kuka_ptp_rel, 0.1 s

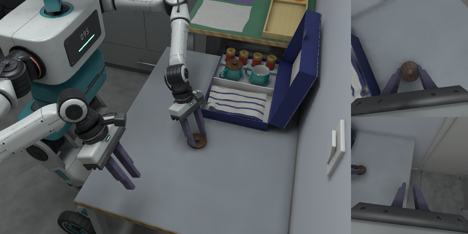R joints 82 80 -61 122 -97 89 41, 451 -360 220, 42 1 -91, 0 -100 -1, 26. L joints 93 12 -111 89 -107 58 63, 535 -12 25, 34 -14 -93, -37 -93 0, 54. Torso joints 314. Base. Camera 717 -773 945, -23 65 -72, 95 32 -1

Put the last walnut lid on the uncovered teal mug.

L: GRIP(14.4)
